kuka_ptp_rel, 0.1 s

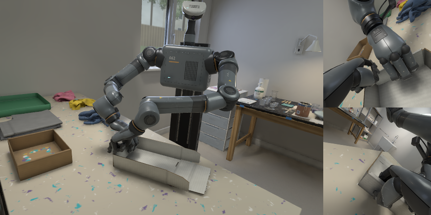R joints 26 45 -36 101 88 -67 -58, 505 -108 32, 1 13 -99, -3 99 13, 6, tips 17 39 119, 25 62 123, 6 62 123, -14 63 120. L joints 58 23 -62 75 75 -52 -25, 596 -84 51, 1 0 -100, -22 98 0, 0, tips 35 -81 89, 30 -110 121, 6 -40 65, -13 -38 60. Torso joints 694. Base. Camera 1173 294 482, -89 -34 -31, -38 92 7

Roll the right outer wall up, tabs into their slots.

R: PTP_REL {A1 0.00, A2 0.00, A3 0.02, A4 -0.07, A5 0.06, A6 -0.02, A7 -0.08}
R: GRIP(0.0)
R: SET_thumb({thumb_x -0.2, thumb_y -0.9, thumb_z 1.9})
R: SET_index({index_x -0.5, index_y -4.3, index_z -1.1})
R: SET_middle({middle_x 0.0, middle_y -4.8, middle_z -1.6})
R: SET_ring({ring_x 0.3, ring_y -1.3, ring_z -0.6})
L: PTP_REL {A1 0.04, A2 -0.09, A3 -0.01, A4 -0.13, A5 0.02, A6 -0.01, A7 -0.03}
